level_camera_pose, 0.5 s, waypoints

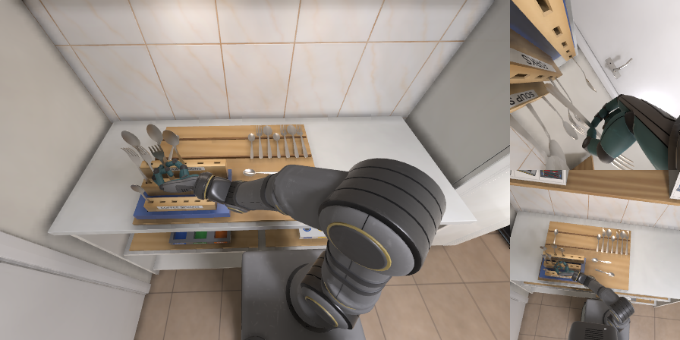R -232 393 317, -59 -18 78, -80 1 -60, 0, tips 15 30 90, 16 46 92, 6 37 55. Base. Head -2 53. Camera 595, 0 80 60, 100 0 0
R442598329441482578420501440000t500500500i500500500m500500500 B500500500 E500500

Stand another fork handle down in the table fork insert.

R441599332461492592408500461000t500503499i501496498
